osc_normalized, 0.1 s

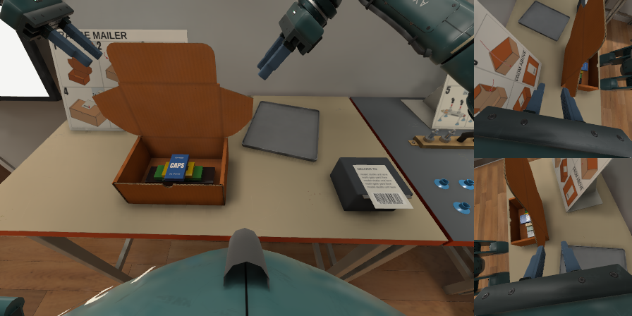R 545 -43 250, -1 60 -80, 100 0 -1, 32. L 567 349 263, -1 -61 -79, -100 3 -1, 33. Base. Head 2 47. Camera 109 3 429, 68 2 -73, 3 -100 0

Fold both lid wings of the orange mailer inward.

[0.034, -0.007, -0.020, -0.009, -0.007, 0.006, 0.42, 0.000, 0.000, 0.000, 0.000, 0.000, 0.000, 0.41, 0.000, 0.000, 0.000, 0.000, 0.000]
